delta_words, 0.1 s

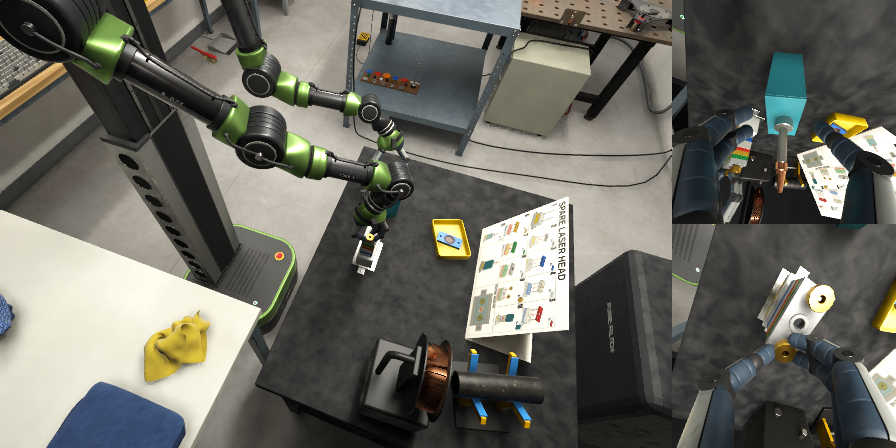R 133 891 557, 10 99 0, 95 -10 28, 14, tips 0 -17 144, 12 12 145, -12 15 146. L 220 913 827, 8 87 -49, 99 0 17, 67, tips 0 43 146, 12 -41 146, -12 -42 146. Base. Camera 1054, 3 83 56, 100 -4 0

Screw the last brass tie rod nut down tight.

R right 2 up 1 near 1 tipaway 3 cw 38 close 14t500518492i500488495m500486494 L right 0 open 1t500500500i500500500m500499500 B500500500
